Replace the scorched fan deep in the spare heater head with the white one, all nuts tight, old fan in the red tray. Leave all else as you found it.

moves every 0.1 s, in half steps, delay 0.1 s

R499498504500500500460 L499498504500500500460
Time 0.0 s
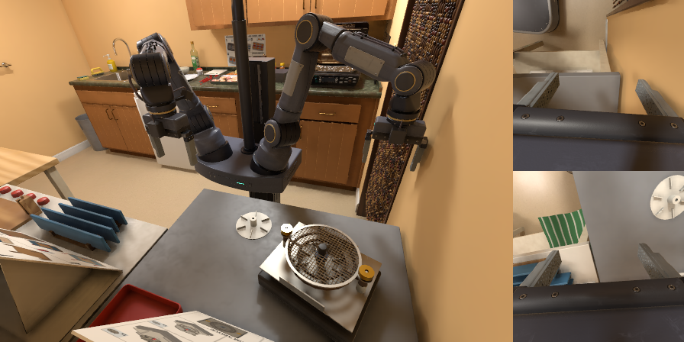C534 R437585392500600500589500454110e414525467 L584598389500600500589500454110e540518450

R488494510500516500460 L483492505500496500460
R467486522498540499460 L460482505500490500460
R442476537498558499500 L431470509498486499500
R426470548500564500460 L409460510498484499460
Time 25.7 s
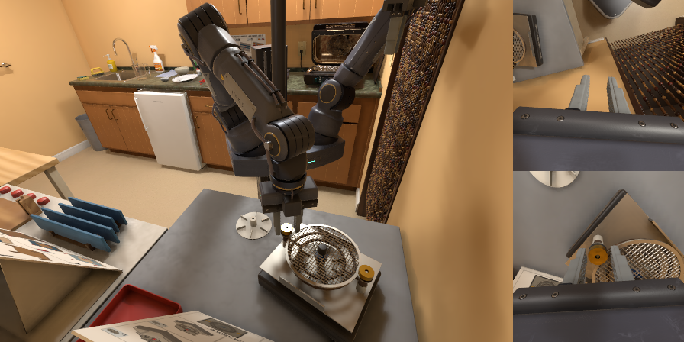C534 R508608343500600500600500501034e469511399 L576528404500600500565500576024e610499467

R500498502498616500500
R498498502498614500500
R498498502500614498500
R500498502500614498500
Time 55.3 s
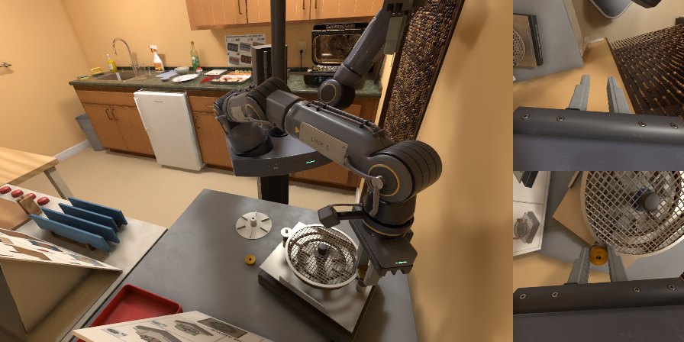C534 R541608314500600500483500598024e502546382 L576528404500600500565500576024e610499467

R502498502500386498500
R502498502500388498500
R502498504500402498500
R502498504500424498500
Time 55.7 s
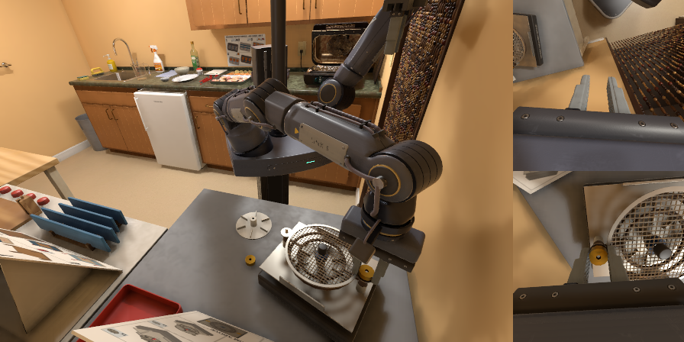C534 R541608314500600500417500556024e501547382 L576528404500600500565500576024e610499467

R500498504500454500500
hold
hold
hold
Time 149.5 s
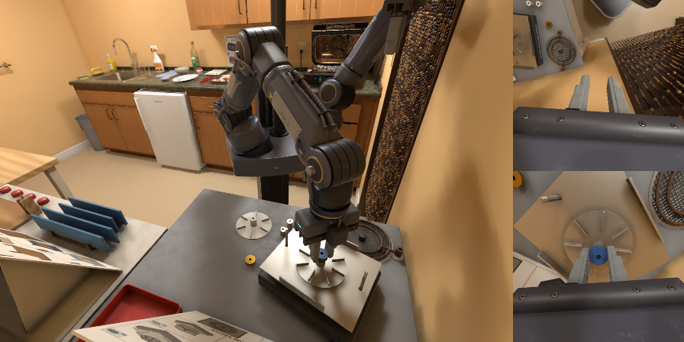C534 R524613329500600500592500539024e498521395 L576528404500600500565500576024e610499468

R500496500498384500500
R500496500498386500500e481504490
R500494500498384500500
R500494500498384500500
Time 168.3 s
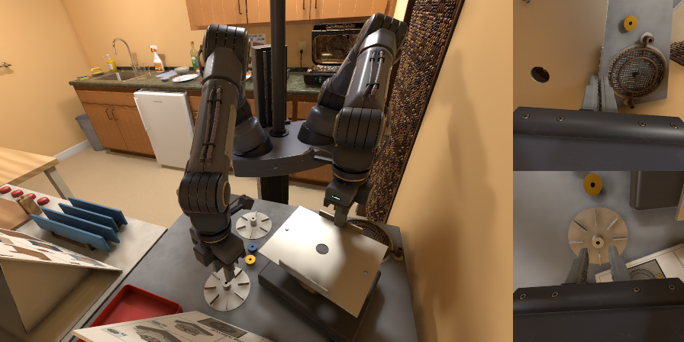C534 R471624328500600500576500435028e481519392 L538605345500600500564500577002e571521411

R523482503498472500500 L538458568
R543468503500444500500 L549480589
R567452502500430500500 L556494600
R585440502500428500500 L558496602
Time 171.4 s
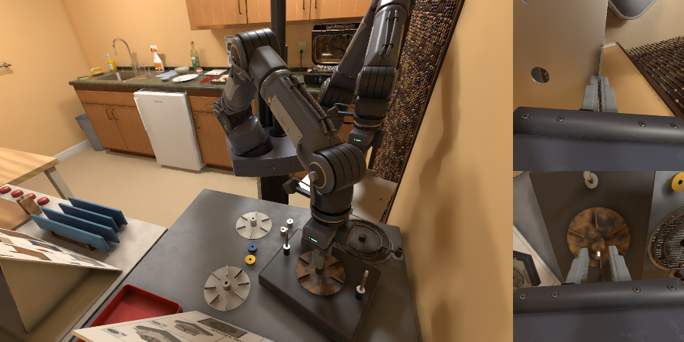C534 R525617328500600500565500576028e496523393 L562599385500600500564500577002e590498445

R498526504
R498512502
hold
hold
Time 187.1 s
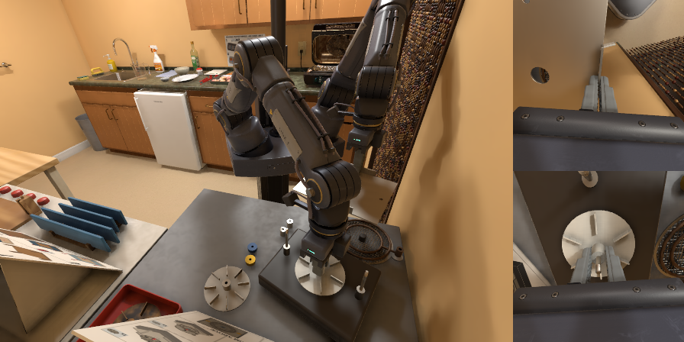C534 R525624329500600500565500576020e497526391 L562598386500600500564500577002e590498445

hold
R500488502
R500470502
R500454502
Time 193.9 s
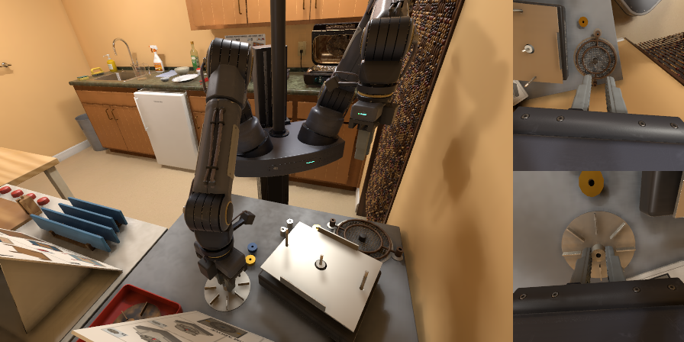C534 R471635328500600499576499435019e482525388 L555574369500600499564501577019e585500438

L542416568
L542418566
L542418564
L542416566
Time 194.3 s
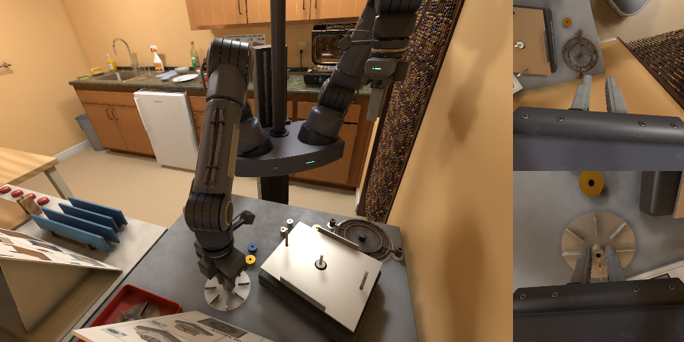C534 R471635328500600499576499435019e482525388 L563556382500600499564501577019e591495454

L542416566
L540420564
L539420562
L532434553
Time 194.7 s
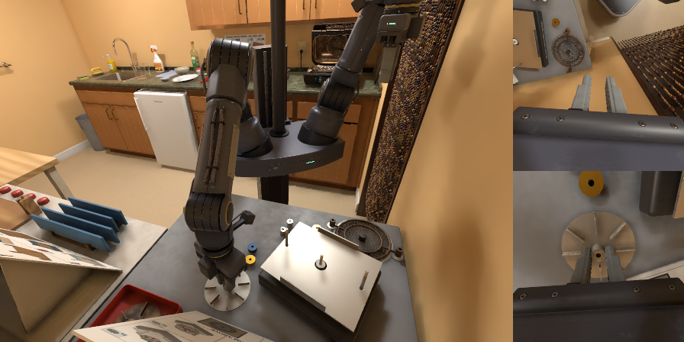C534 R471635328500600499576499435019e482526388 L572539395500600499564501577019e595493468

L525452539
R500498502 L513474523
hold
hold
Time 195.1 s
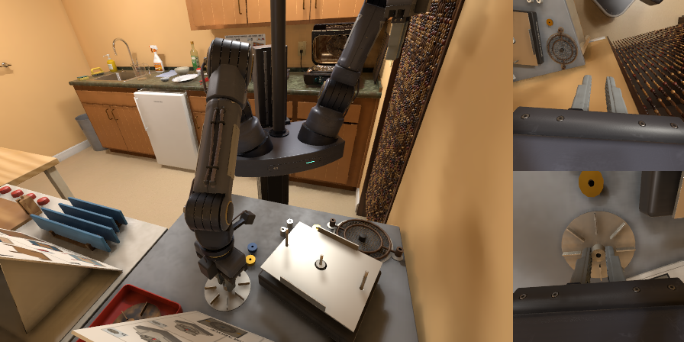C534 R471635329500600499576499435019e482526388 L577531402500600499564500577019e597493475

hold
L500498502
hold
R498498502
hold
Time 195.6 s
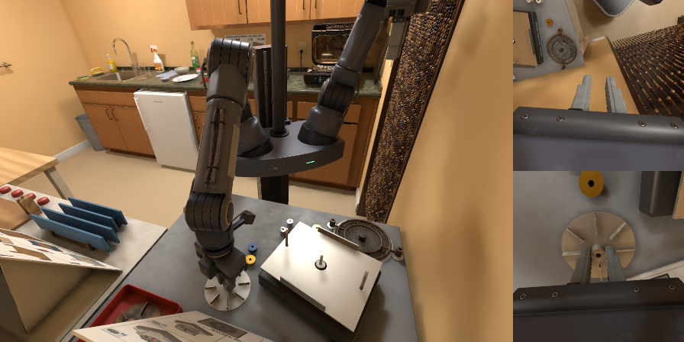C534 R471635328500600499576499435019e482525388 L577531402501600500564500577019e597493475

hold
hold
R500472502
R500444502
R504412502e507462529
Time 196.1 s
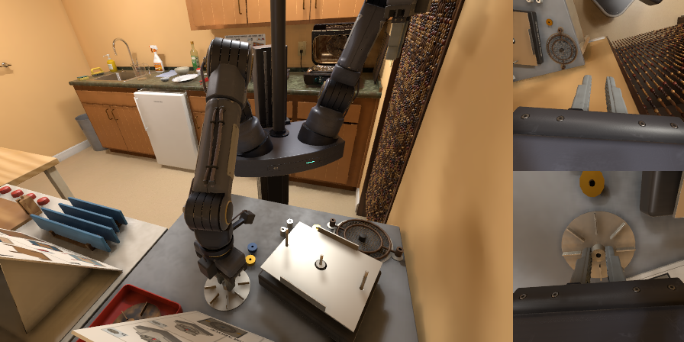C534 R471634328500600499576499435019e482525388 L577531402501600500564500577019e597493475

R510394503
R530392502
R551404502
R577422503
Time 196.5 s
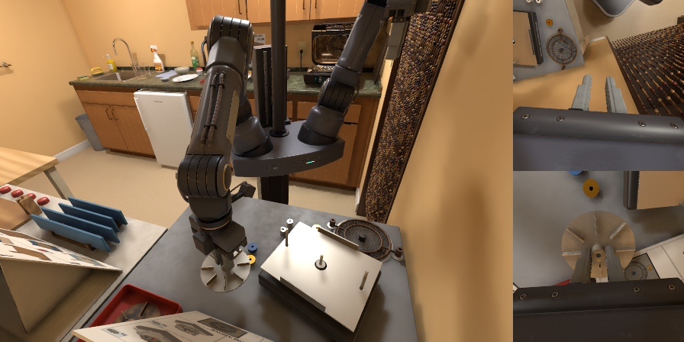C534 R474614329500600499576499435019e483515396 L576531402501600500564500577019e597493475

R595440503
R607458504
R611470501
R613484503
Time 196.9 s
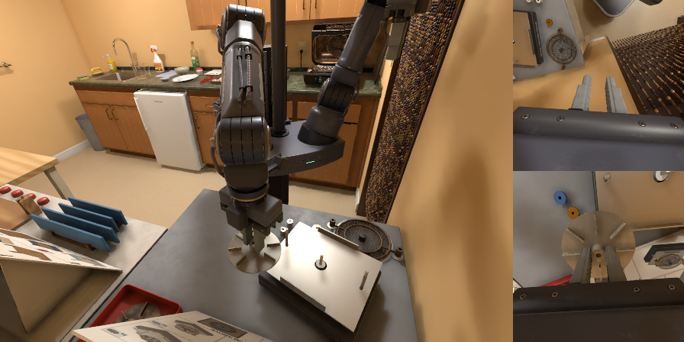C534 R492601329500600499576500435019e491512402 L577531402501600500564500577019e597493475

R615496503
R613508503
R601520502
R565534502
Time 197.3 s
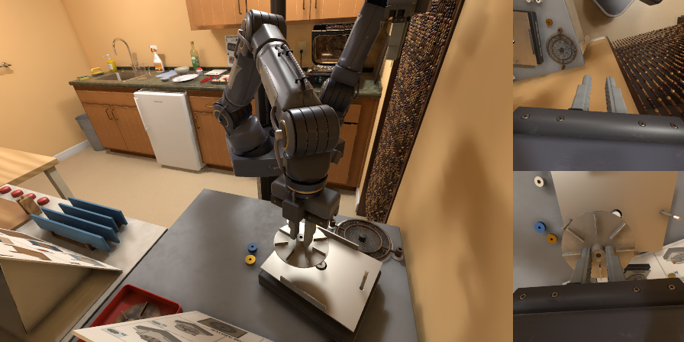C534 R516599329500600500576500435019e501516402 L577531402501600500564500577019e597493475

R524542501
R502530502
Re510508497
hold
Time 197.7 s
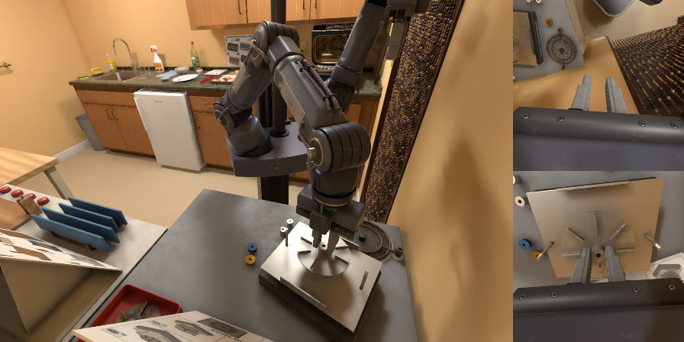C534 R525607329500600500576500435019e507520400 L577531402500600500564500577019e597493475

hold
R498506502
R498514500
R498518502
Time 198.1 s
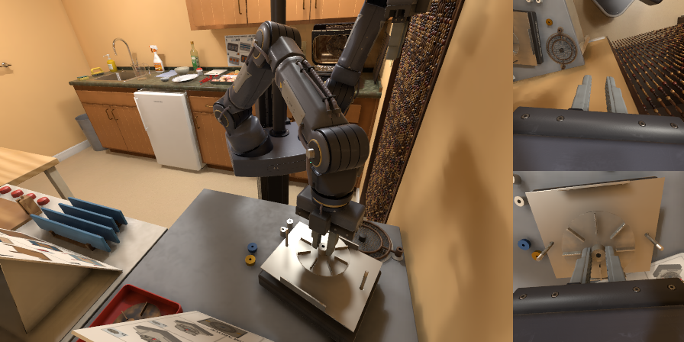C534 R525607329500600499576499435019e508521401 L577531402500600500564500577019e597493475

R498516502
R498514502
R498514502
R498508502
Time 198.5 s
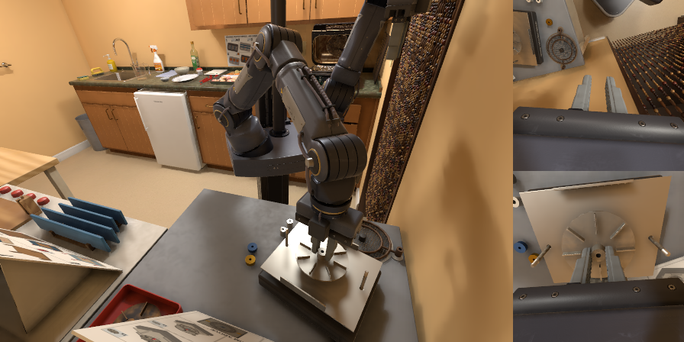C534 R525612329500600499576500435019e508522400 L577531402500600500564500577019e597493475

hold
hold
R500508502
R500516502
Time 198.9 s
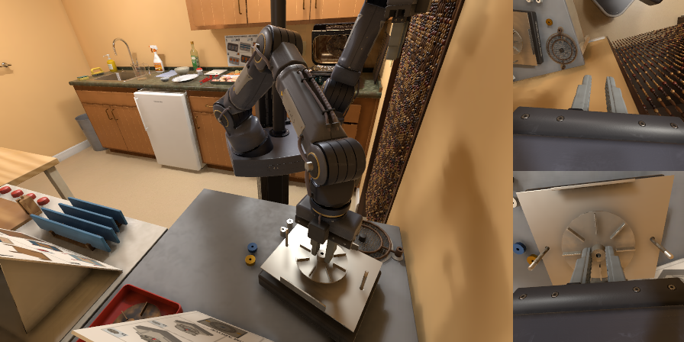C534 R525613329500600499576499435019e508522399 L577531402500600500564500577019e597493475

R498518502
R498512502
R498506502
hold
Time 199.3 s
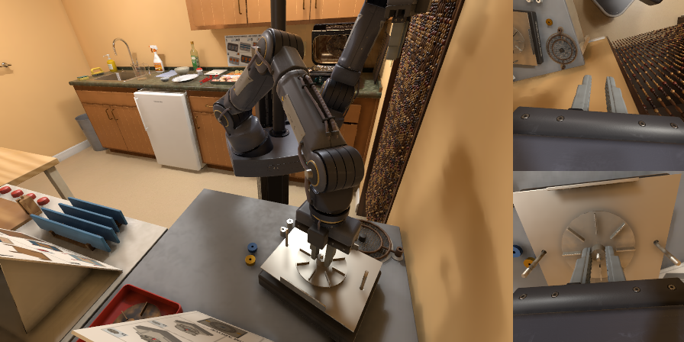C534 R525617329500600499576500435019e509524398 L577531402500600500564500577019e597493475

hold
R498498502500500500510
R498498502500500500509
hold
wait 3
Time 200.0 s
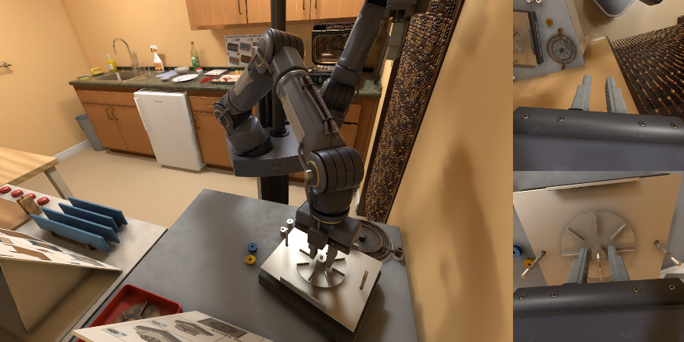C534 R525617329500600499576500435028e509524398 L577531402500600500564500577019e597493475

hold
R500488500
R500476502500500500510
R498460502
R495450505
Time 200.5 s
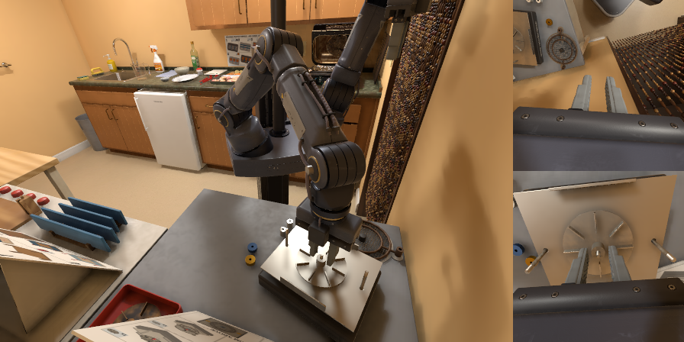C534 R525614329500600500576500435030e508523399 L577531402500600500564500577019e597493475

R474442517
R452444534
R427462549
R414486558
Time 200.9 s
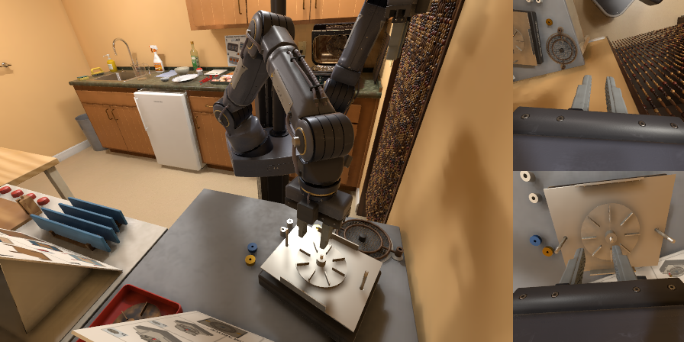C534 R518602333500600499576499435038e504516404 L577531402500600500564500577019e597493475

R409500561
R410506559
R418526556
R427552551
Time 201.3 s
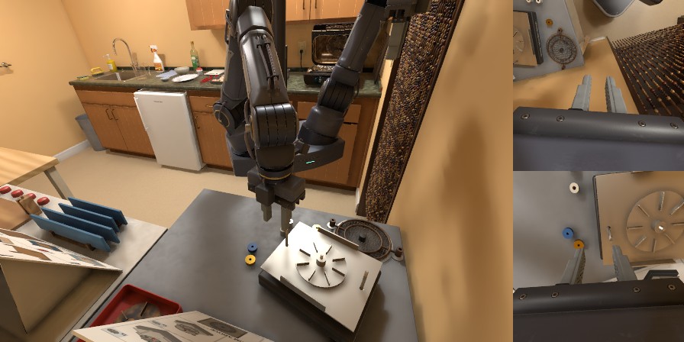C534 R500603345500600499576499435038e494505412 L577531402500600500564500577019e597493475

R442574539
R453584530
R467574524
R478554519
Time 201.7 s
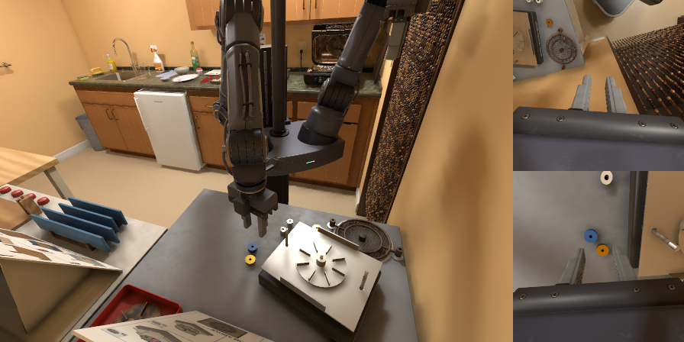C534 R488619353500600500576500435038e489505410 L577531402500600500564500577019e597493475

R487526510
R495508505
hold
hold
R500518502
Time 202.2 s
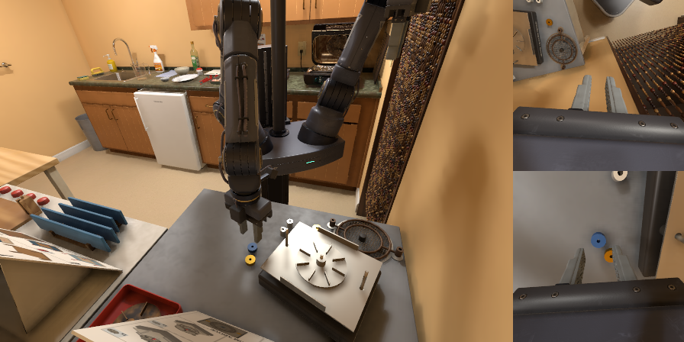C534 R486624354500600500576500435038e488507407 L577531402501600500564500577019e597493475

R500538502
R500552502
R500554500e514532466
R500542502
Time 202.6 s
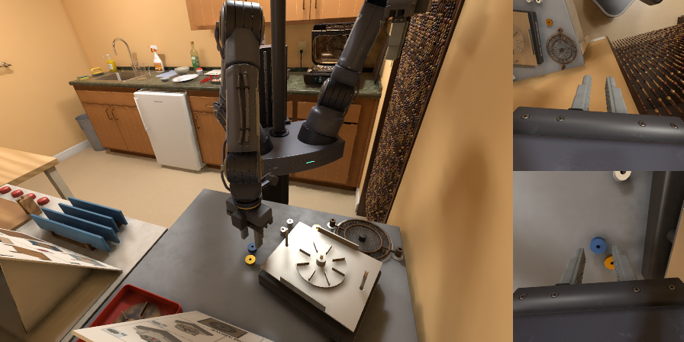C534 R486631355500600500576500435038e489510403 L577531402501600500564500577019e597493475

R498528502
R498512502
hold
hold
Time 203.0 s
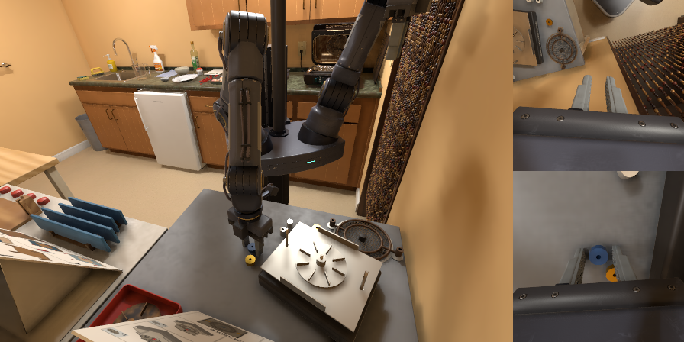C534 R486638355500600500576500435038e490514399 L577531402501600500564500577019e597493475

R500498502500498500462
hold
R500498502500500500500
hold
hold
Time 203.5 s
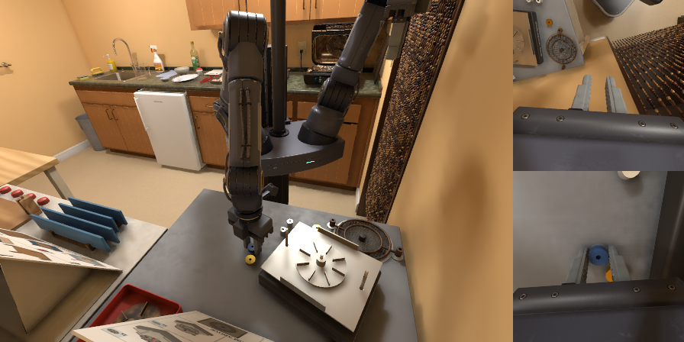C534 R486638355500600500577500436025e490514399 L577531402501600500564500577019e597493475

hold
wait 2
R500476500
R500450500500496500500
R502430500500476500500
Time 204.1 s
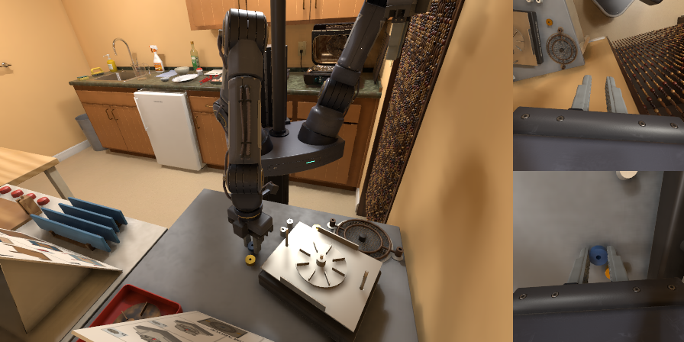C534 R486635354500600500577500436024e490513400 L577531402501600500564500577019e597493475

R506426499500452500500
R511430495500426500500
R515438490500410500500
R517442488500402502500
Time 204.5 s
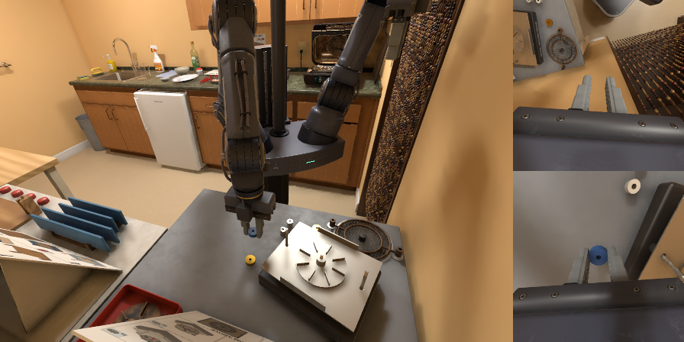C534 R488620353500600500596500472024e485506408 L577531402500600500564500577019e597493475

R520444486500400502500
R524446485500400500500
R526448485500400500500
R532454480500400500500
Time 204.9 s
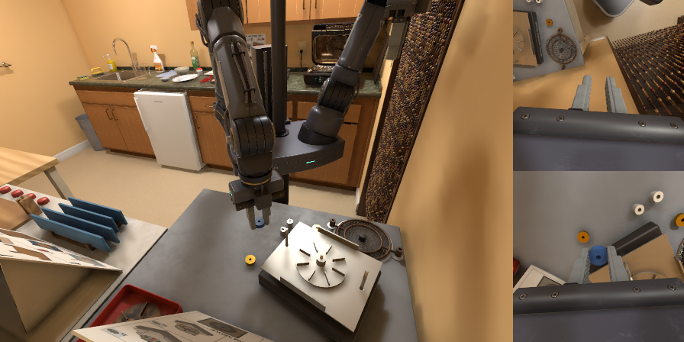C534 R493609350500600500590500543024e477502411 L577531402500600500564500577019e597493475

R539462475500398500500e497508488
R545476473500400500500
R549486470500400500500
R549492468500400500500
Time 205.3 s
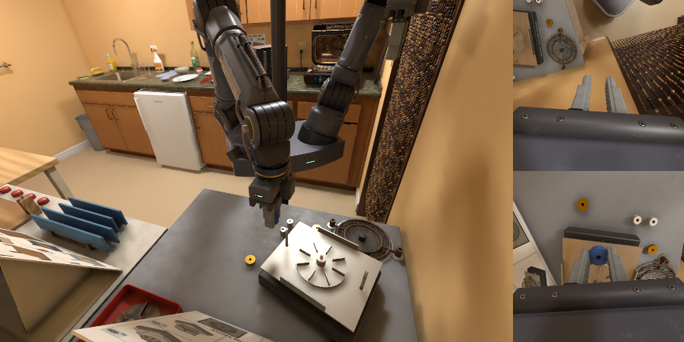C534 R501602344500600500539500592024e475504409 L577531402501600500564500577019e597493475

R551496468500398500500
R551500468498400500500
R551500468498400500500
R551498468500398500500
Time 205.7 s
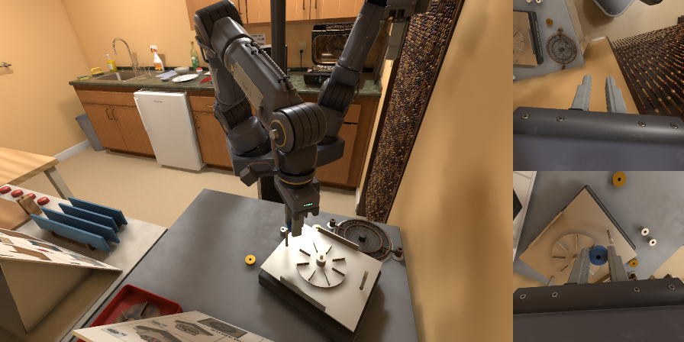C534 R512601337500600500466500594024e477510401 L577531402501600500564500577019e597493475

R551500468500398500500
R547510468500398500500
R539524475500406498500
R526536485500438498500
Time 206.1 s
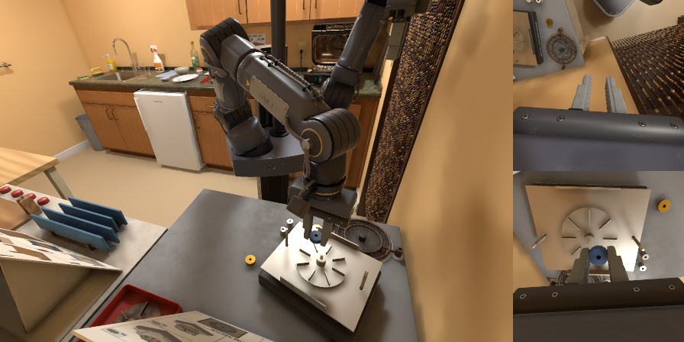C534 R522603330499600500412499547024e480518393 L577531402501600500564500577019e597493475

R511540493498478498500
R502528500498496500500
hold
hold
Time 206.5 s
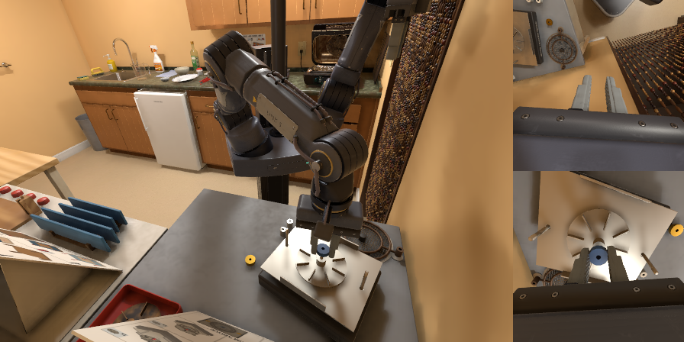C534 R525610328500600500405500530024e482524389 L577531402501600500564500577019e597493475

hold
R500506502
R500512502
R498518502
R498516502
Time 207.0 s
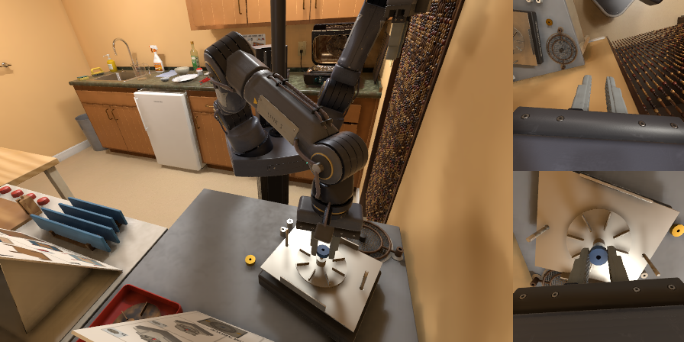C534 R525611329500600500405500530024e482524388 L577531402500600500564500577019e597493475

hold
R500502502
hold
hold
R500500502500534500500
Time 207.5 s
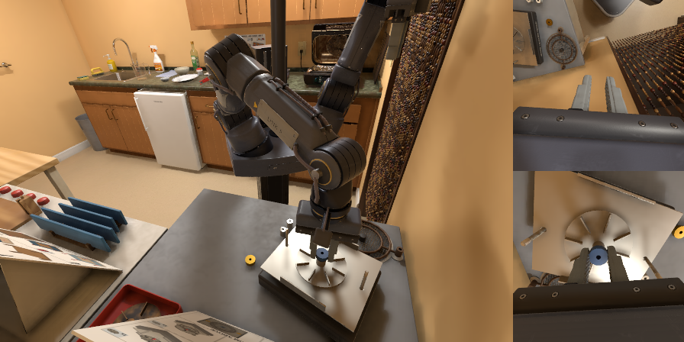C534 R525613328500600500405500530024e482525388 L577531402501600500564500577019e597493475

R498500502500570500500
R498500502500598498500e525492509
R498500502500610500500
R500500502500616500500
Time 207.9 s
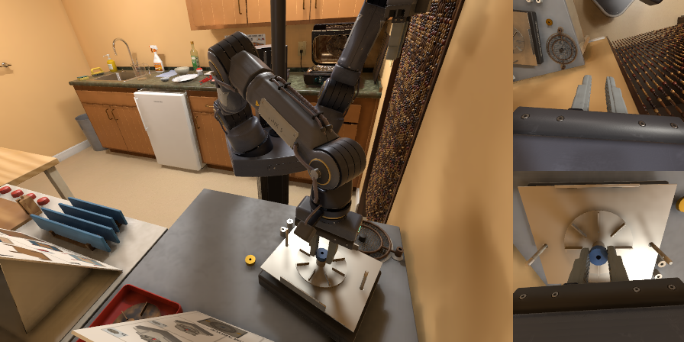C534 R525613328500600500425500566024e485524389 L577531402501600500564500577019e597493475

R500500502500616500500
R500500504498614500500
R500500504498614500500
R500500504500614500500
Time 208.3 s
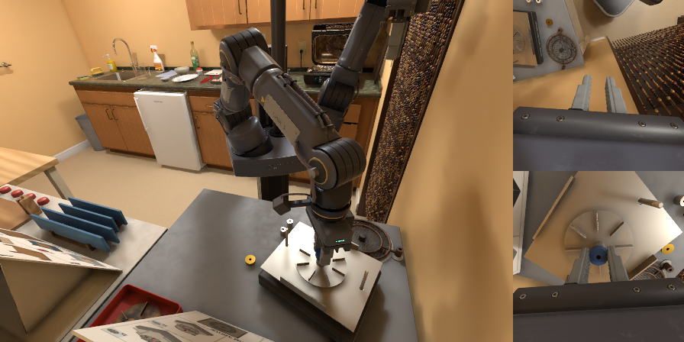C534 R525613329500600500499500600024e490522392 L577531402501600500564500577019e597493475

R500500504500616500500
R500500504500614500500
R500500504500614500500
R500500504500614500500
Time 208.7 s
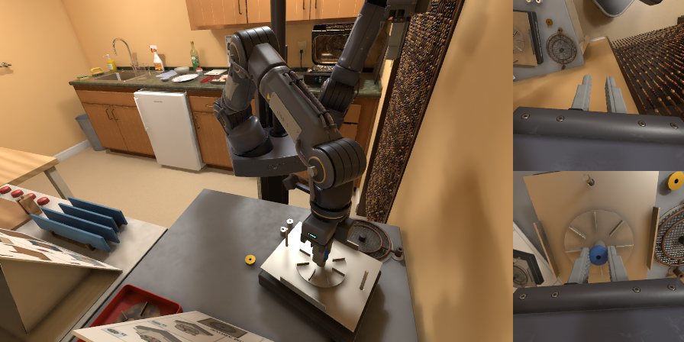C534 R525613329500600500574500568024e496522394 L577531402501600500564500577019e597493475

R500500504500616500500e536502514
R500500504500616500500
R500500502500614500500
R500500502498616500500
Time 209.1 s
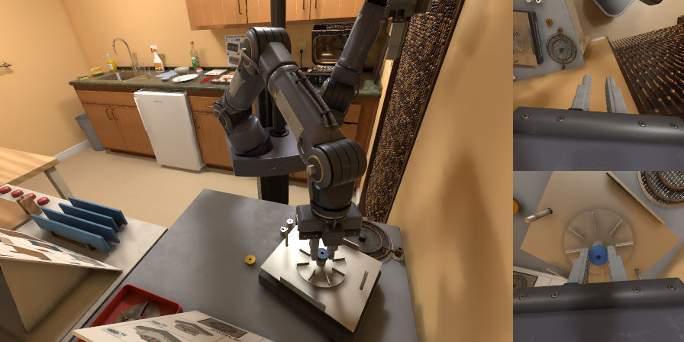C534 R525613329500600500600500492024e502522397 L577531402501600500564500577019e597493475

R500500502498616500500
R500500502500618500500
R500500502500614498500
R500500502500614498500
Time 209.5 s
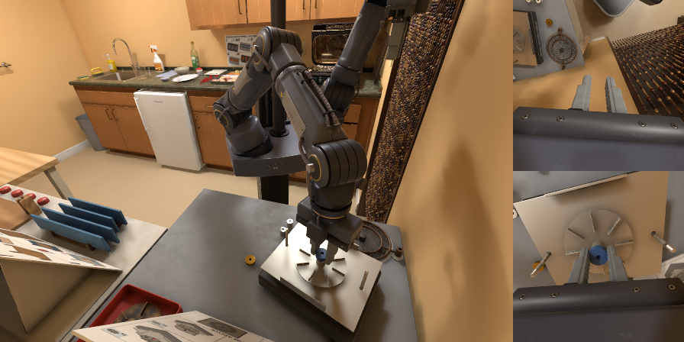C534 R525613329500600500560500420024e508523399 L577531402501600500564500577019e597493475

R500500502500614500500e533516510
R500500502500616500500
R500500502500614500500
R500500502498604500500
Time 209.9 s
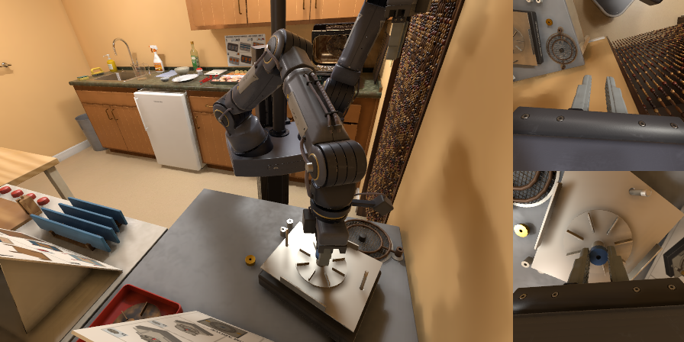C534 R525613329500600500481500402024e514526401 L577531402501600500564500577019e597493475

R500500502498586500500
R500500502500552500500
R500500502500518500500
hold
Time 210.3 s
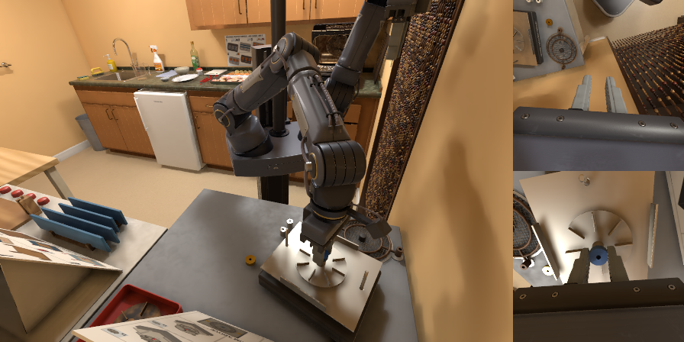C534 R525613328500600500429500430024e518528402 L577531402501600500564500577019e597493475

hold
R500500502500498500510
hold
hold
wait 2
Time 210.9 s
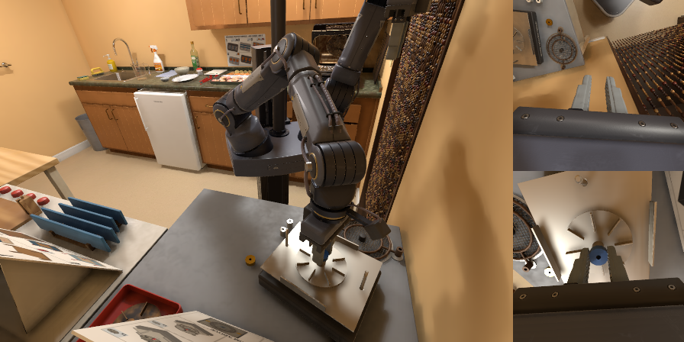C534 R525613329500600500428500431027e518528402 L577531402500600500564500577019e597493475

R498498502
R496498502500494500500
R496498502500460500500
R498498502500420500500
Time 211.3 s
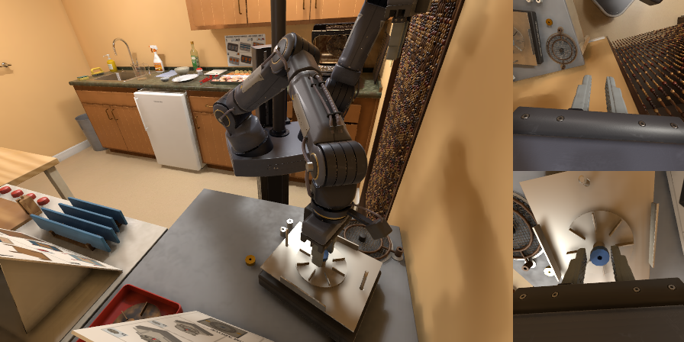C534 R525614329500600500431500428034e518528402 L577531402500600500564500577019e597493475

R498498500500396500500e479490492
R498498500500388500500
R498498502500386500500
R498498502500384498500
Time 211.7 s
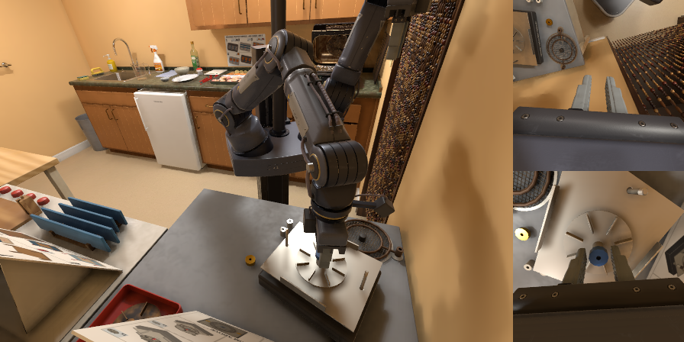C534 R525613328499600500498500400034e514525401 L577531402500600500564500577019e597493475

R498498502500384498500
R496498502500386500500
R498498502500386500500
R498498502500384500500e477498491
